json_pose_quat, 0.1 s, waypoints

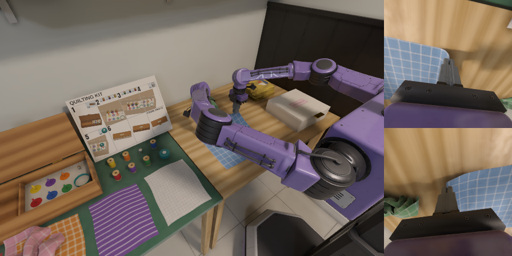R 617 -20 62, 0 0 -100, -100 0 0, 2. L 615 227 61, 0 0 -100, 100 0 0, 2. Base. Camera 11 646 717, 63 -39 -67, -54 -84 -2
{"right": {"position": [0.617, -0.020, 0.062], "rotation": [0.000, -0.708, 0.706, 0.000], "gripper": 0.002}, "left": {"position": [0.615, 0.227, 0.061], "rotation": [0.000, 0.707, 0.707, 0.001], "gripper": 0.002}, "base": [0.000, 0.000, 0.000]}

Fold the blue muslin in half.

{"right": {"position": [0.574, -0.019, 0.109], "rotation": [0.004, -0.709, 0.705, 0.001]}, "left": {"position": [0.578, 0.229, 0.110], "rotation": [0.000, 0.707, 0.707, 0.000], "gripper": 0.003}}
